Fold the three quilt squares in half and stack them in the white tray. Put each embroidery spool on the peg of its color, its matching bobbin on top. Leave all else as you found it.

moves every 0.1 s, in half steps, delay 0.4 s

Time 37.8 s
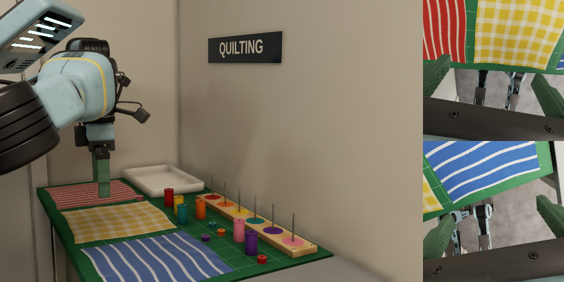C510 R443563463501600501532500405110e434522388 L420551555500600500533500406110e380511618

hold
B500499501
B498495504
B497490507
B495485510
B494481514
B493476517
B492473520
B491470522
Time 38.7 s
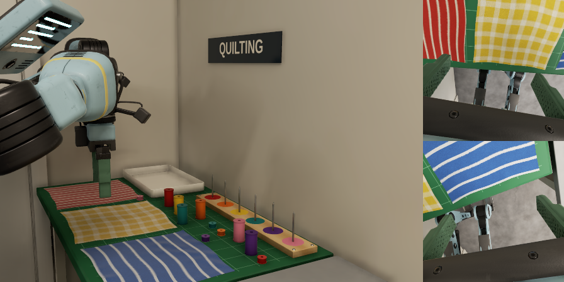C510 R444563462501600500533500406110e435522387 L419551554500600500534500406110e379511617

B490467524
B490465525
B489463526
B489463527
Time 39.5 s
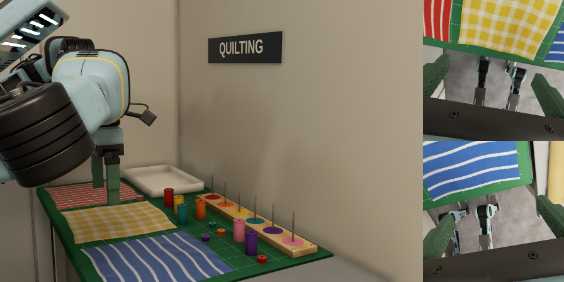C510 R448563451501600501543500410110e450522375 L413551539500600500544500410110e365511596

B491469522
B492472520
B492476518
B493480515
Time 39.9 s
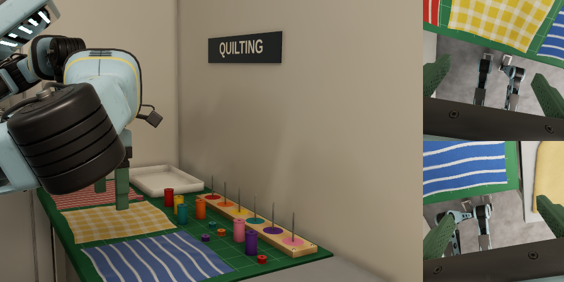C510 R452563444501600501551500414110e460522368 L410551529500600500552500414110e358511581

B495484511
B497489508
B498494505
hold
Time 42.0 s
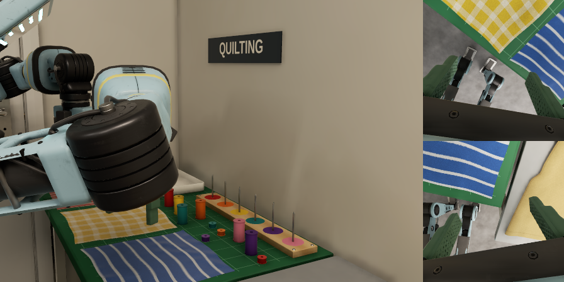C510 R462570441500600501581500441092e474526366 L418561512499600500581501442092e361513560

R514524518501468498500 L540536485499468497500
R516526517501468498495 L540536485501468498495
R516526517500468500500 L539534482500468500500
R516524517500468500495 L539534482500468500494
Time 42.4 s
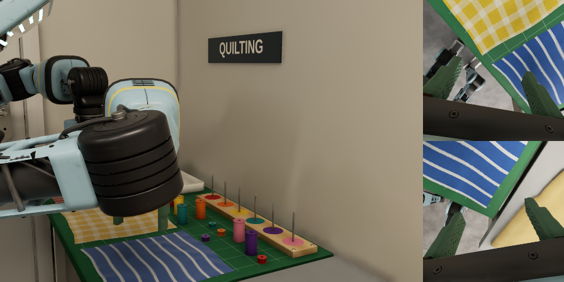C510 R466576445500600500594500466081e475528369 L428569508499600500594501466081e369514556

R514524518500468500500 L538534484500468500500
R514524518500468500494 L538536484500468500495
R516526517500468500500 L540536485499468497500
R516526517500468500495e503506514 L540536485501468498495e531514470
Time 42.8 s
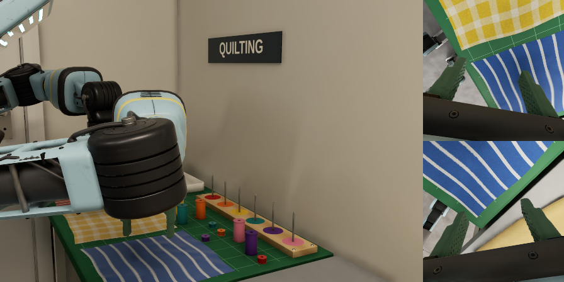C510 R468581448500600500599500487071e477531373 L435576505500600500599500487071e376517551

R516526517500468500500e503504518 L540534485500468500500e530512467
R516524517500468500500 L538532484500468500500
R514522516500472500500 L533530485500472500500
R512518515501476498495 L529526487499476497495
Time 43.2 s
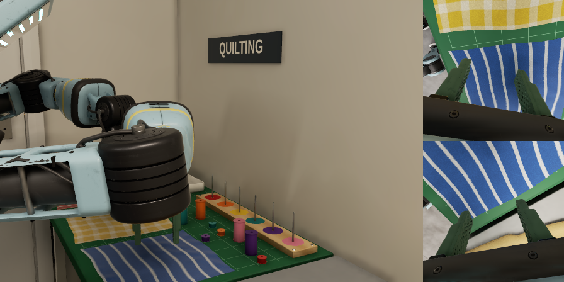C510 R472587452500600500599500511060e478534376 L444584501499600500599501511060e384521545

R508514510501482498500 L522520490499482497500
R506510506500488500500 L516514493500488500500
R502504504500494500500 L508506495500494500500
hold
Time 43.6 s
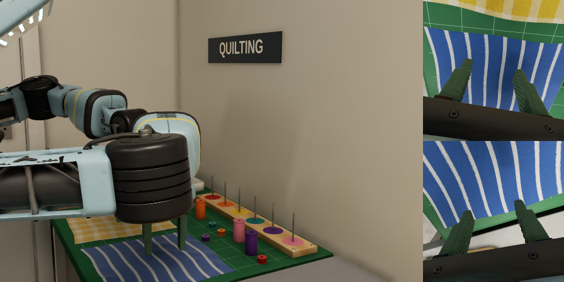C510 R476593456500600500593500537055e479536380 L453592497499600500593501537055e390524538

hold
hold
R500506500 L502508501
R500516500 L503516502
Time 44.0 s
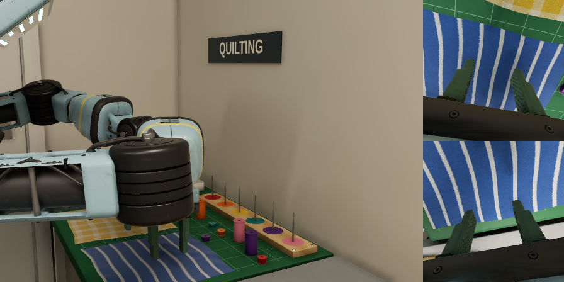C510 R477595457500600500589500546050e479537381 L457595496500600500589500546050e393527535

R502526501 L504524500
R501530503 L504530500
R501532503 L504534500
R501532503 L504532500
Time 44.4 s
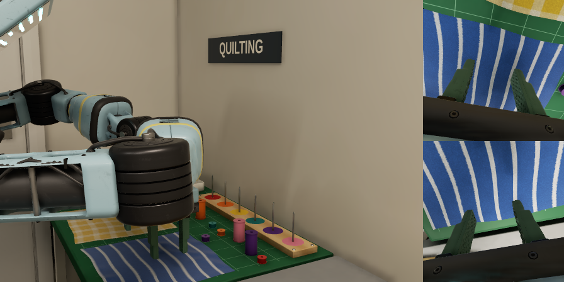C510 R477595458500600500589500546050e479537381 L457595496500600500589500546050e393527535

R502524501500498500500 L503526499
R500514500 L502516501
R500506500 L502506501
R500502500
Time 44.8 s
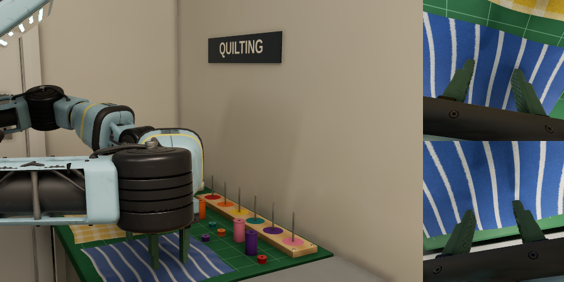C510 R477601458500600500589500546050e479540382 L458602496500600500589500546050e394531534

hold
hold
R500502500 L500504500
R500506500 L500506500
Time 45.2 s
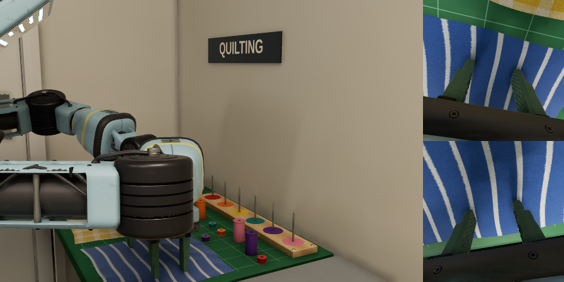C510 R477605458500600500588500547050e479542383 L458605496500600500589500546050e394533534

R500508500e500496500 L500508500
R500508500 L500506500
L500504500
hold
hold
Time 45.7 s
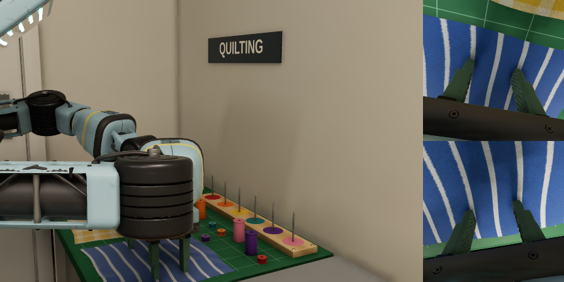C510 R477606458500600500588500547050e479542383 L458606496500600500589500546050e394533534

R500504500500500500492 L500502500500500500492
hold
R500504500500500500490 L500502500500500500490
hold
R500504500500500500505 L502502501500500500505
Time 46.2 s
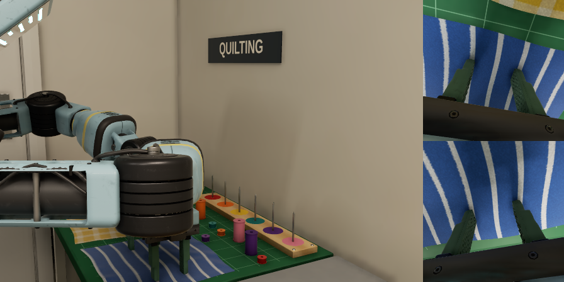C510 R477606458500600500588500547050e479541383 L458607496500600500589500546050e394534534

hold
hold
hold
hold
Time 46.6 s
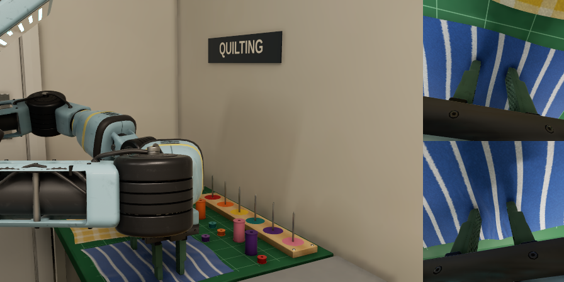C510 R477606458500600500588500547035e479541383 L458607496500600500589500546035e394534534

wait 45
R501504498500502500492 L500502500500500500492
hold
R500504500500500500500
L500502500500500500503
R500504500500500500496 L500502500500500500497
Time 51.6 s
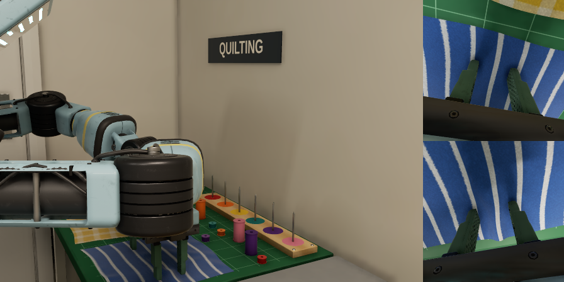C510 R477606458500600500588500547040e479541383 L458607496500600500589500546040e394534534

hold
hold
hold
R500504500500500500494 L502502501500500500493
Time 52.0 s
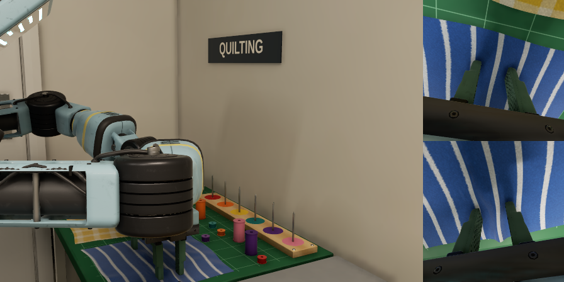C510 R477606458500600500589500546032e479541383 L458607496500600500589500546035e394534534

hold
hold
hold
R503504499500500500495 L500502500500500500496
